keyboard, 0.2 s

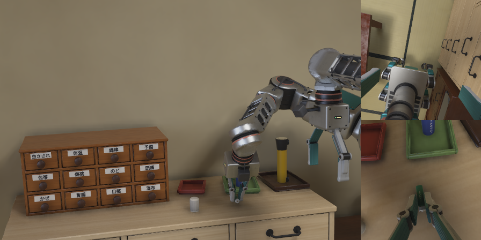R 160 535 1597, -5 84 54, 100 0 10, 14. L 355 374 1267, 0 100 0, -21 0 98, 144. Camera 570, -1 18 98, 100 4 0

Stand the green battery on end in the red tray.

R> a6 r15 w9 i2 q6 l7 x14
